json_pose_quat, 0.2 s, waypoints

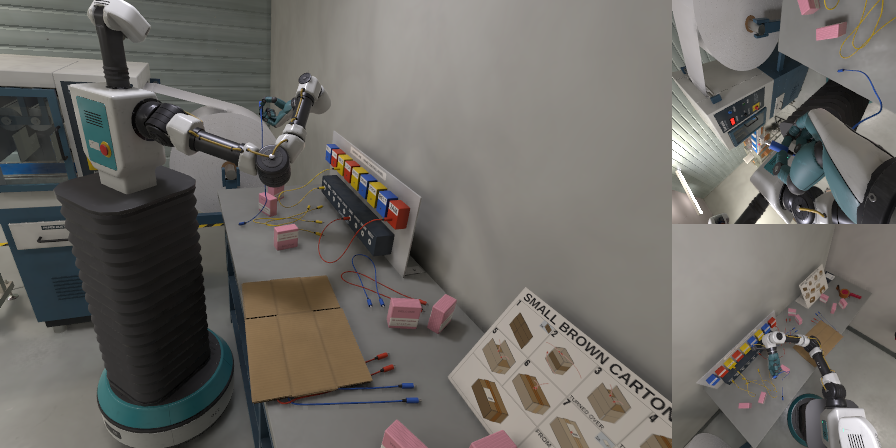R 321 -255 497, -44 87 21, 21 33 -92, 0, tips 19 35 106, 19 55 109, 6 44 65, -10 40 58, -21 39 54. Base. Camera -700 -1125 764, 79 40 -47, 50 -86 9
{"arm": {"position": [0.321, -0.255, 0.497], "rotation": [0.776, -0.578, -0.248, 0.050], "gripper": 0.000, "thumb": [0.019, 0.035, 0.106], "index": [0.019, 0.055, 0.109], "middle": [0.006, 0.044, 0.065], "ring": [-0.010, 0.040, 0.058], "little": [-0.021, 0.039, 0.054]}, "base": [0.000, 0.000, 0.000]}

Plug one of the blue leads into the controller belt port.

{"arm": {"position": [0.310, -0.320, 0.409], "rotation": [0.780, -0.600, -0.159, 0.087], "thumb": [0.022, 0.060, 0.088], "index": [0.026, 0.028, 0.086], "ring": [-0.010, 0.041, 0.058]}}
